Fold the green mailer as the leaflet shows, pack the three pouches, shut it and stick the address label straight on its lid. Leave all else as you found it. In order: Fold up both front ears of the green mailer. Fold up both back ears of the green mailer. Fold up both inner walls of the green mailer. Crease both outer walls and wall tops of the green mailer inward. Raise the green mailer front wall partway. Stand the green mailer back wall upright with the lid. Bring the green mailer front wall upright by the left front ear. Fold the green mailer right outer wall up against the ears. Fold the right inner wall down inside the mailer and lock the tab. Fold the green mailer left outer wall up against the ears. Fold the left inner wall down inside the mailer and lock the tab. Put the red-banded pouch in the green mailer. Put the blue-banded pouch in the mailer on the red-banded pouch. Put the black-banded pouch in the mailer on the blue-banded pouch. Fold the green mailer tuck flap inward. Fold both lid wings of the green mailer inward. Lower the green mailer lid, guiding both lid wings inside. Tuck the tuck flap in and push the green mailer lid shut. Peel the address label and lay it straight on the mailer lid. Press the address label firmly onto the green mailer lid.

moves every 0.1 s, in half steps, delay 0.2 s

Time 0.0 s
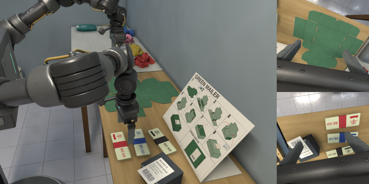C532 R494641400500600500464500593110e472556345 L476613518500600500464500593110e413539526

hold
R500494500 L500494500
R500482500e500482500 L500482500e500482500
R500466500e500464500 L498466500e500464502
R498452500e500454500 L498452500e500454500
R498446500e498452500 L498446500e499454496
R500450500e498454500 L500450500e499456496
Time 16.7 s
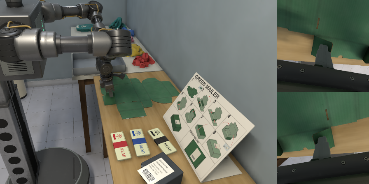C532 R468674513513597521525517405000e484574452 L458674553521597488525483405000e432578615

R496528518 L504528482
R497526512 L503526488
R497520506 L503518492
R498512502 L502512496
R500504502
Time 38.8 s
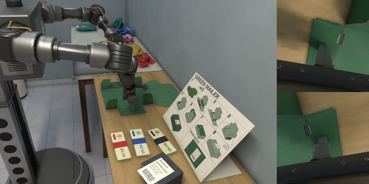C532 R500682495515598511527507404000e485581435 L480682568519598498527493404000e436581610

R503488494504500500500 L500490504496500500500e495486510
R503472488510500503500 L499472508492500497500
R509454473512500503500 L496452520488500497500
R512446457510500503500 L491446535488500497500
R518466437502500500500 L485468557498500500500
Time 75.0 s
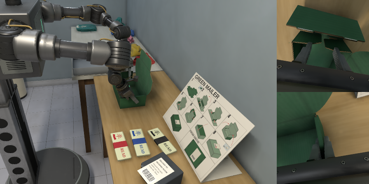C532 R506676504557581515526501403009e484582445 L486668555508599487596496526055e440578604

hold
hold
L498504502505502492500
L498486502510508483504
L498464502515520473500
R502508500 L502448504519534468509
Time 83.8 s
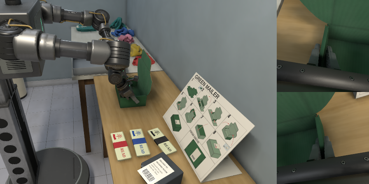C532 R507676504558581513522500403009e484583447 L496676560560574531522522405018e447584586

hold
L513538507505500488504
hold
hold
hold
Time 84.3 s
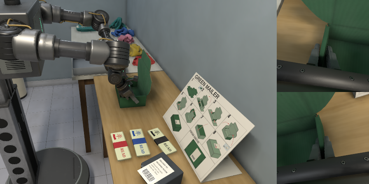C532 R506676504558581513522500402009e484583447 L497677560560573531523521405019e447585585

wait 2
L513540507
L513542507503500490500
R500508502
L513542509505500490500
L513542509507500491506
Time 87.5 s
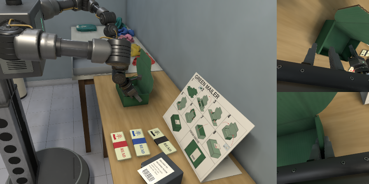C532 R512676510556581518530500405009e484581448 L479645573533587464553451431031e411565635

Re500502502 L483450549440472521500
L484452547444474519500
L484458541450478517500
L489466533461482514500
L494476524471488509500
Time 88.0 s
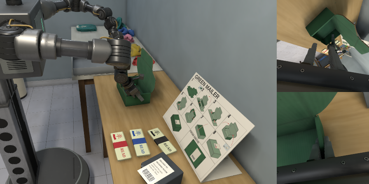C532 R513676511556581518530500405009e484582448 L474632585532565431575438477031e391571646

L497488510486494505500
hold
hold
hold
R506502503500500502517
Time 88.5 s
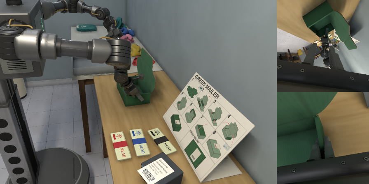C532 R513676511556581518530500405009e484582448 L473629589533557425579440490031e386573648

R510500505
R508500503
R502500500500500500522
R496492498 L500500500
R490484497
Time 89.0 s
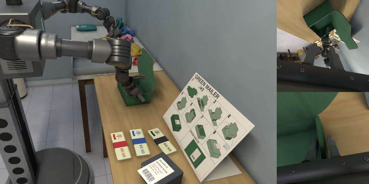C532 R515676511555581518530500405032e484581449 L474629589533557425579440489031e386573648

R484474495500500502500
R479466492497500506503
R469448487495496512500
R462436474495492516506e508434475
R461446444491476513500e508440434
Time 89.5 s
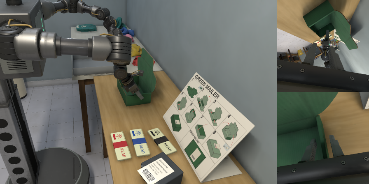C532 R510668510552584517531500405035e485575446 L474629589533557425579440489031e386573648

R466468416487460511505e505456398
R473486401487450511500e501472378
R477494397487446509506e492480371
R478500395487444509500e482486370
R478500395487444507506e473484377
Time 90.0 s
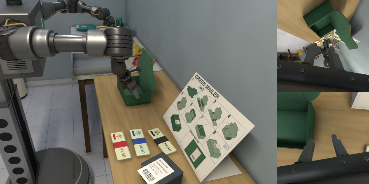C532 R502660489536590523563495422052e485564421 L474629589533557425579440489031e387573648

R478498395485444507500e467486384
R477498397485444507505
R476500395487444509500e457506398
R478500395487444509506e455506405
R480498394487444507500
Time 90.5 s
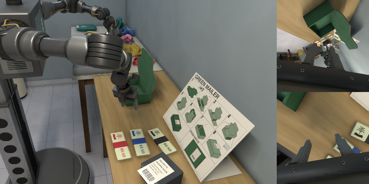C532 R495659461517595525593493465063e476562390 L474629589533557425579440489031e387573648

R480498396485446507506e458502434
R478504395485446507500
R479516400487446507500
R485540420489458505500e480526472
R489564445492472503500e493546489
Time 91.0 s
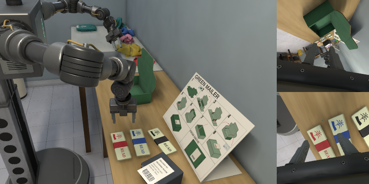C532 R490660432499598518599498516075e464562372 L474629589533557425579440489031e386573648

R495564471494486501500e504538500
R499548490498494500503e507522507
R500524500e508510505
Re502504502
hold
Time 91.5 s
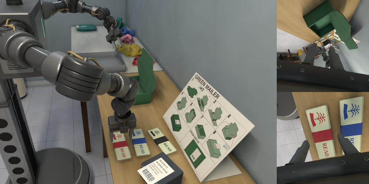C532 R488674425495599514596500530078e464570371 L474629589533557425579440489031e387573648

hold
hold
hold
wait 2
R496496500
hold
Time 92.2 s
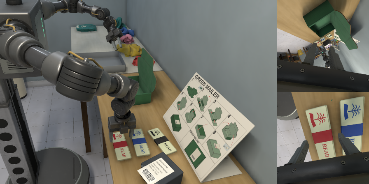C532 R488674425496599514596500529078e464570371 L474629589533557425579440489031e387573648

R498498500
hold
hold
R498518500
R498538502498502500500
R498546502
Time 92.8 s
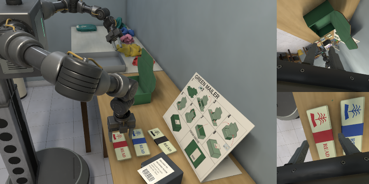C532 R487674425496599514596500529078e464571371 L474629589533557425579440489031e387573648

R500542500500500500471
R500528500500500500500
R500512500
R498504500
R498502500
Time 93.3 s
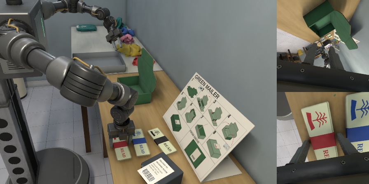C532 R487683425496599513596501528062e466576374 L474629589533557425579440489031e387573648

hold
R500504500500500500494
hold
R500500500
R500490500
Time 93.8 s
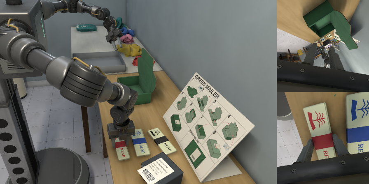C532 R487683425496599513596500528050e466576374 L473629589533557425579440489031e387573648

R500476500
R500460500500500500496
R500448500500500500509
R500440502500500500490
R500436500500500500490
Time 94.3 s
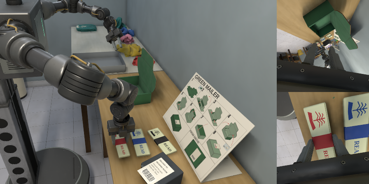C532 R487676425496599513596500528049e464572372 L474629589533557425579440489031e387573648

R500448500500500500509
R500464500
R500482500500500502500
hold
hold
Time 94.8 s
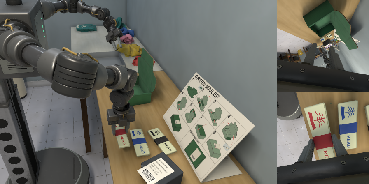C532 R487664425496599513596500528048e462566369 L474629589533557425579440489031e387573648

R500508500500500500507
R500518500500500500521
R498532500
R498538500500500498508
R500534500
